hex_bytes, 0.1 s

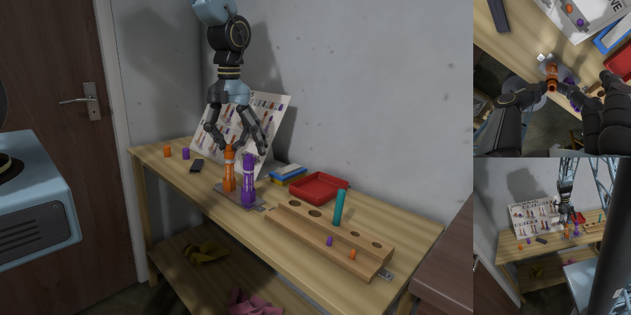R -17 226 696, 1 100 1, 98 -1 -19, 13, tips 0 -20 175, 30 96 176, 0 17 177, -30 95 176. Camera 1179, 0 36 93, 100 -1 0

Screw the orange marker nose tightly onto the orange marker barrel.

8008008007FF7FF788FF18007748408008008008008CD873800800800
